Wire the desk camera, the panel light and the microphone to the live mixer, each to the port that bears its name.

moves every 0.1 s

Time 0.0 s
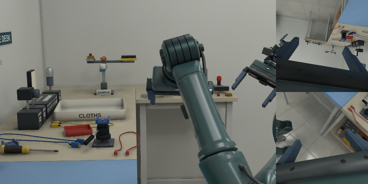C511 R594572578435567465428460557110e693574609 L525554475508559580401497512110e543579389

hold
R500498500 L500498500
R500492500e500492500 L500492500e500492500
R500483500e500483500 L500483500e500483500
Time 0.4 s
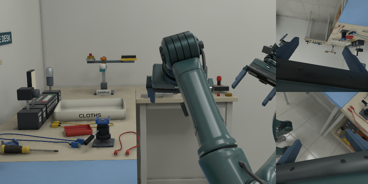C511 R594571578435567465428460557110e693573609 L525552475508559580401497512110e543578389

R500475500e499478501 L500476500e500476500
R500473500e496479502 L500473500e499473499
R500478500e497482501 L500478500e500477499
R500480500e498482500 L500479500e500479500
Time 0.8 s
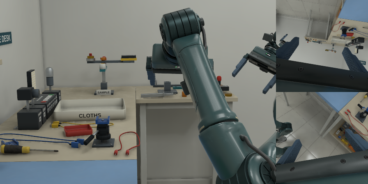C511 R594560578435567465428460557110e692565609 L525541475508559580401497512110e543568389

R500480500e501478500 L500480500e500480501
R500480500e501478500 L500480500e500481500
R500482500e501481500 L500482500e500482500
R500483500e500483500 L500482500e500483500
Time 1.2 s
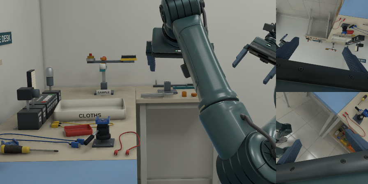C511 R594551578435567465428460557110e692556609 L525533475508559580401497512110e543559389

R500485500e502482499 L500485500e501486501
R500491500e505483498 L500491500e501492501
hold
L500501500
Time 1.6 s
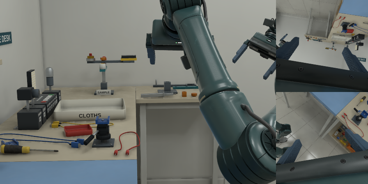C511 R594548578435567465428460557110e693550609 L525530475508559580401497512110e543556389

hold
R500499500
hold
B501499500
B502497502
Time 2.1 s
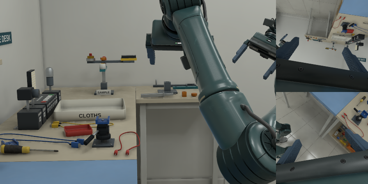C511 R594548579435567465428460557110e693550609 L525530475508559580401497512110e543556389

B504495504
B507493505
B510490506
B512487508
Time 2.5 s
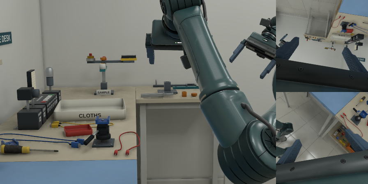C511 R592548583436567464427460556110e691550614 L525530478507559580401497510110e544556392

B513485510
B515483511
B518481513
B520478514
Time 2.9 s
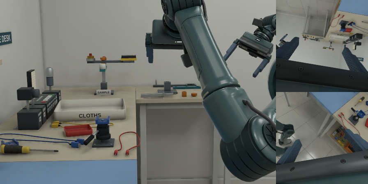C511 R588548591437567462425460553110e686550625 L524530484504559581400497507110e546556398

B522476515
B524474516
B526473518
B527471520
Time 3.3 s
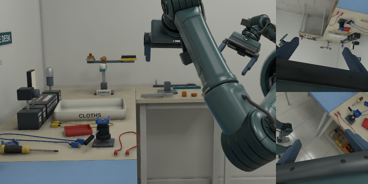C511 R581548603439567458423460549110e678550641 L523530493500559581400497502110e549556409

B529469521
B530467522
B532466522
B533465523
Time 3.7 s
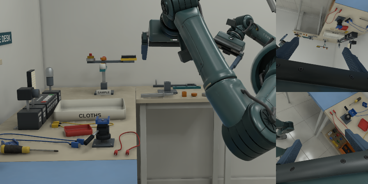C511 R571548618442567455420460544110e666550662 L520530505495559580400497496110e552556421

B534464524
B535462525
B537461526
B537460526
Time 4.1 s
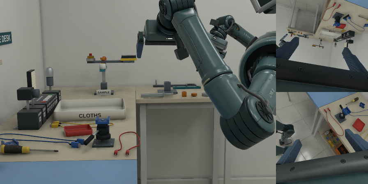C511 R559548635445567450417460538110e650550684 L517530518489559580401497488110e554556437

B537461526
B538460526
B539459527
B539459527
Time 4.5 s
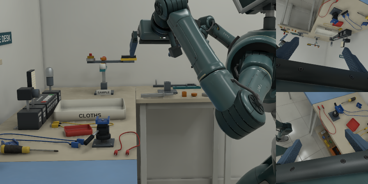C511 R545548651449567446414460532110e632550708 L511530531483559579402497481110e555556453

B539459528
B538459527
B538459527
B538460526
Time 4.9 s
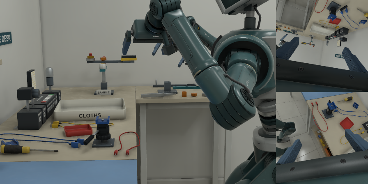C511 R531548665453567443412460526110e611550730 L506530543477559577404497474110e555556470

B538460527
B537461526
B536462526
B535462525
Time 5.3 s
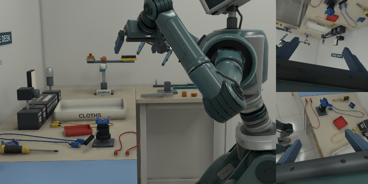C511 R515548679457567440410460519110e590550750 L499530555472559575406497467110e553556486

B535463524
B533465523
B532466522
B530468522
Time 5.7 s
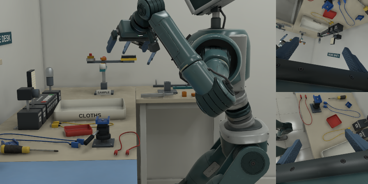C511 R497548691462567436409460512110e569550766 L491530567466559573409497459110e551556501

B529469520
B527471519
B526472518
B524474517
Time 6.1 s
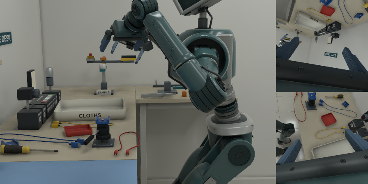C511 R484548700466567434409460507110e551550779 L485530575462559571411497454110e548556513

B522476516
B520478514
B518481513
B516483512
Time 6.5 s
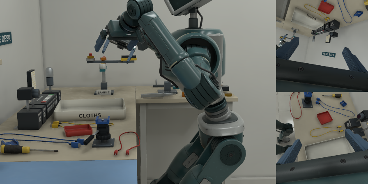C511 R475548705468567433408460504110e538550788 L481530580459559570413497451110e546556522

B514485510
B511487508
B509490506
B507492505
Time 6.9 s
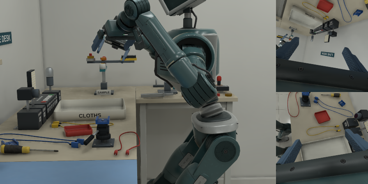C511 R469548708470567432408460501110e529550792 L478530584457559568414497449110e544556527

B505494504
hold
hold
hold
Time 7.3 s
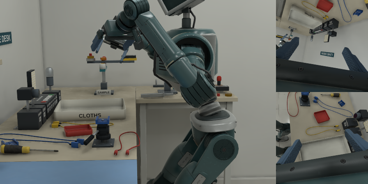C511 R468548709470567432408460501110e527550794 L477530585457559568414497448110e544556528

hold
hold
R503508504500500498460 L493507503500496500460
R506517508501499496460 L484515505500492499460
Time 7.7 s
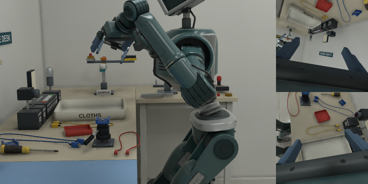C511 R469550710472568432408462500104e529550794 L475532585455559567416497445102e544556528

R510527513502499494460 L473525509499486498460
R512534516502498492460e545438505 L465531512499482498460
R515542520503498491460e540439499 L459537514499478498460
R517548525503499489460 L452543515499475497460
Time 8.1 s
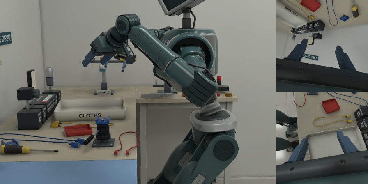C511 R474566717482573434404473497068e545530796 L460545591441562552434499425066e545554528

R518549525503499489462 L451543515499474497465
R517545523502499489500 L456540513499476498500e486424501
R516542521503498490500 L460538512499477499500
R515541520503498490500 L462537514500479498500
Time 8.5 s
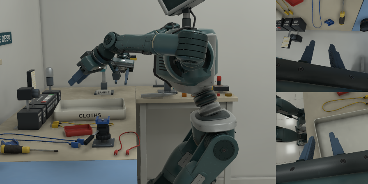C511 R481584726494577436401488494034e549523795 L442562596429565528463500407035e539525529

R515541520503498490500 L462536515500480498500
R514536517502499491500 L466533514500482498500
R510527513502499494500 L474525511500486499500
R507516508502499496500 L484514506500491500500
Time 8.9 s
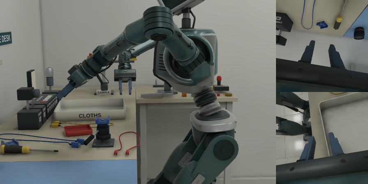C511 R486598732504578438400499493034e547525795 L430574601427567511485500401035e516509541

L492506503e486496509
hold
hold
hold
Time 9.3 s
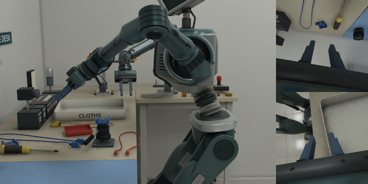C511 R486598733505579439400500492034e547526795 L429575601426567510487500401035e513508543

R498506501
R496513501
R493521501
R492525501
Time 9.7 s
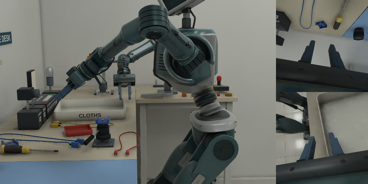C511 R484605733505579439400500492034e544530796 L429575601426567510487500401035e513508543

R495524497
R498519493
R500513492
R500509494
